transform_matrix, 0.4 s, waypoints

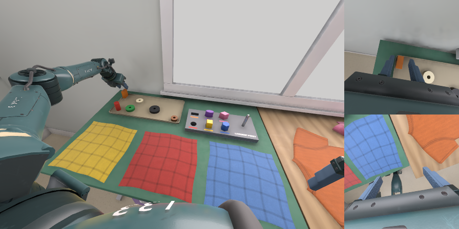R 328 -257 965, 0 0 -100, 0 -100 0, 110. L 630 601 860, 56 9 -83, 16 -99 0, 39. Base. Head 24 41. Camera 106 34 1254, 69 31 -66, 41 -91 0
right matrix: 1.000 0.000 0.000 0.328 0.000 -1.000 0.000 -0.257 0.000 0.000 -1.000 0.965; gripper: 0.110
left matrix: 0.815 0.160 0.556 0.630 0.130 -0.987 0.094 0.601 0.564 -0.005 -0.826 0.860; gripper: 0.039
base: 0.000 0.000 0.000
head: 0.421 0.720

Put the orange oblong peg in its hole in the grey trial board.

left matrix: 0.813 0.171 0.557 0.630 0.136 -0.985 0.103 0.604 0.566 -0.008 -0.824 0.819
